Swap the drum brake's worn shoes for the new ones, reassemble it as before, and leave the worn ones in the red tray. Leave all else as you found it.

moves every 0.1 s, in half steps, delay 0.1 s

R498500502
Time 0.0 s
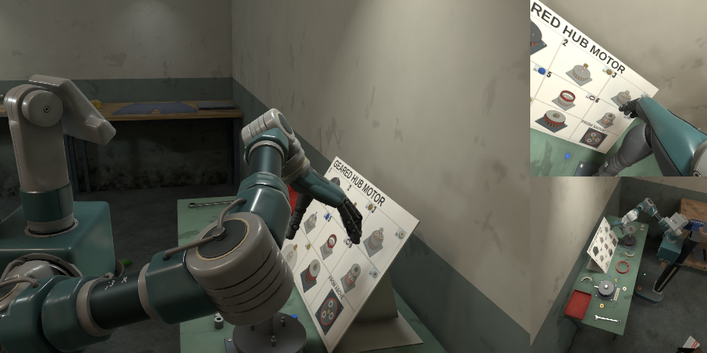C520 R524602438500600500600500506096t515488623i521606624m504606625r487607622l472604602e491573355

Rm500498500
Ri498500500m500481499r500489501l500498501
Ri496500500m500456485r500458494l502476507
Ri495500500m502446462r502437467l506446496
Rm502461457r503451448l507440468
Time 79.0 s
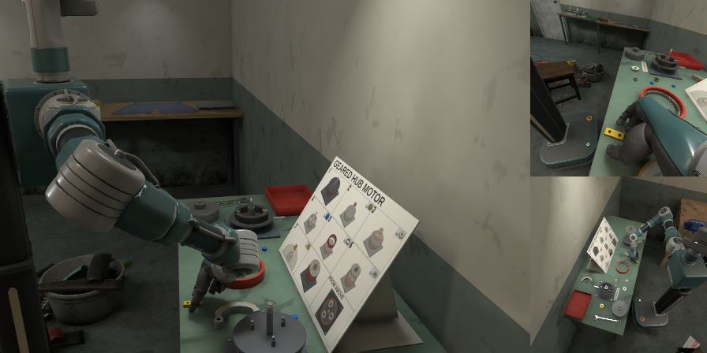C520 R460647455453588498497500600025t514519625i514574626m507543574r490541566l478539559e440558383

R504442524t501506499i501495499
R515452554500502500500
R524464583i500498500
R530472605500504502500t501509498i501490498m500500498r500500499l501500499
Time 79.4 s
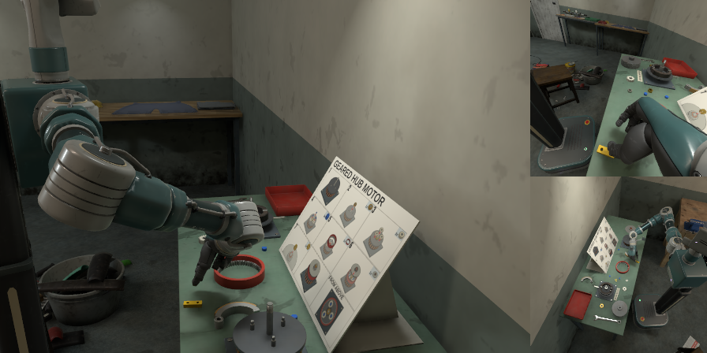C520 R463636465454589499498500600017t515524624i515569625m507543574r490541566l478539559e443558385

R533476616t500501500i500498500m499500500r500499500l501500500
R533476618500504500500t501509498i501491498m500500499r500500499l500500499
R531476618t500497501i500504501m500500501r500500501l500500501
R531476618502504498500
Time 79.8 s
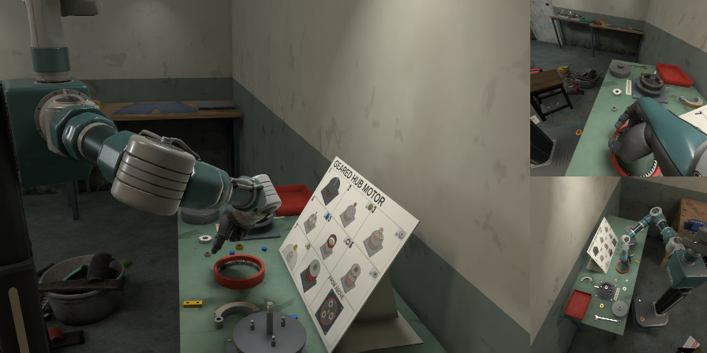C520 R470631490453588499500501600007t516531623i516562624m506543573r490540565l478539559e462558399

R531476616502504498500
R533476616500504498500i499502500e566492589
R533476616500504498500e559488592
R531476618500504500500e551490595
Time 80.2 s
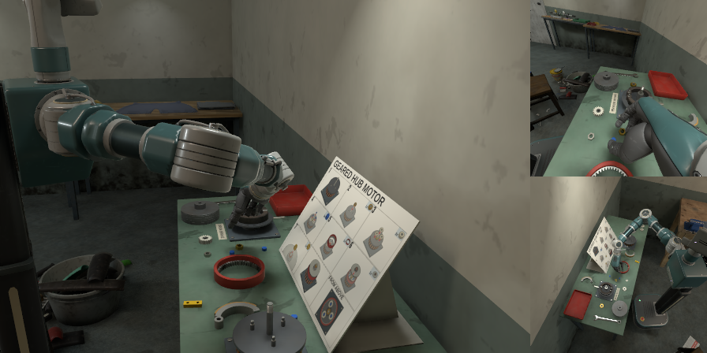C520 R478626516453588501502500600014t515526624i515567625m506543574r490540566l479539560e477557419

R529476613500504500500e545494597
R530478609502504498500e535496594
R525494591502504498500
R514524558
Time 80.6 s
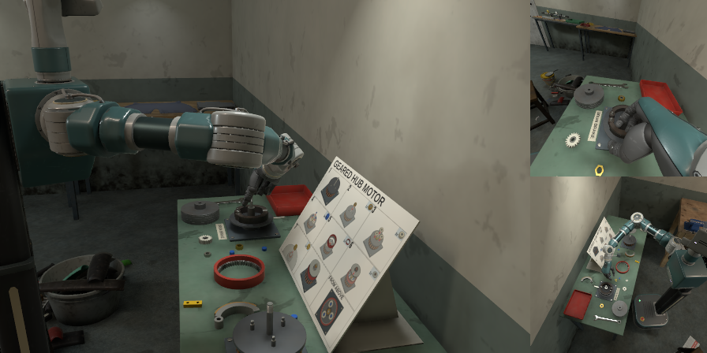C520 R485622539453588502505500600014t515526624i515568625m506543574r490540566l479539560e485556439

R505544527
R499546508
R498534502
R496516500
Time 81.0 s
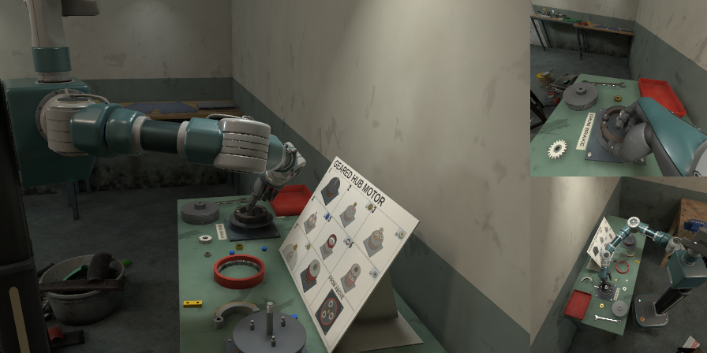C520 R486631543453588503505500600014t515526624i515568625m506543574r490540566l479539560e486562444

R496504500
hold
hold
R498512500500502500500
R496524500500504500500
